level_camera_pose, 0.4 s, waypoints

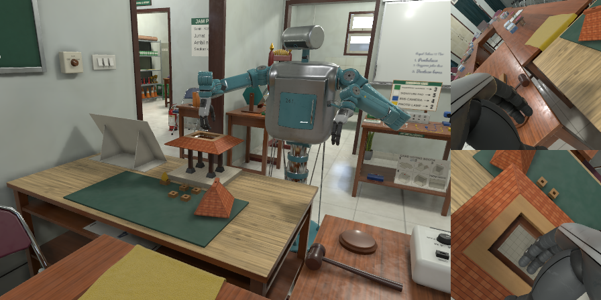R -64 323 1483, 28 83 48, -38 56 -73, 42, tips 15 18 124, 21 75 125, 4 76 125. L 474 327 1223, -4 100 -7, 48 8 87, 45, tips 15 -17 124, 21 -77 125, 4 -77 126. Base. Camera 592, 1 30 95, 100 -2 0
R484581621528583548462556427042t500500500i500500500m500500500 L619582556496600493548508587045t500500500i500500500m500500500 B500500500

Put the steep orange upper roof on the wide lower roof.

R484579621529583548462556427042
